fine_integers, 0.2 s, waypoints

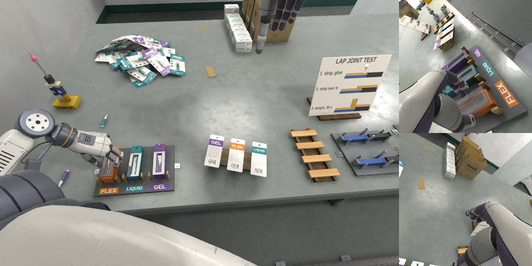R 583 68 402, 0 0 -100, 100 0 0, 96, tips 15 -12 123, 21 106 124, 4 106 125, -13 107 122, -28 104 102. L 269 420 62, 1 0 -100, -48 87 -1, 36, tips 15 -21 125, 24 -72 126, 6 -72 126, -9 -40 65, -21 -39 58. Base. Camera 118 30 618, 55 24 -80, 40 -92 0
58290,6823,40202,-22221,-22204,6,9600,1493,-1202,12307,2111,10563,12425,394,10632,12533,-1255,10667,12163,-2813,10435,10223,26854,42008,6200,-7851,30376,-88,3637,1485,-2076,12474,2396,-7186,12582,640,-7240,12568,-948,-3991,6463,-2086,-3902,5828,0,0,0

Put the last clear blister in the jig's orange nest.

58281,6833,40193,-22219,-22202,7,9600,1492,-1200,12307,2113,10562,12425,393,10631,12533,-1256,10666,12164,-2814,10435,10224,26856,42009,5200,-7842,30368,-87,3481,1493,-2145,12454,2390,-7044,12572,639,-7180,12558,-957,-4007,6525,-2122,-3894,5872,0,0,0
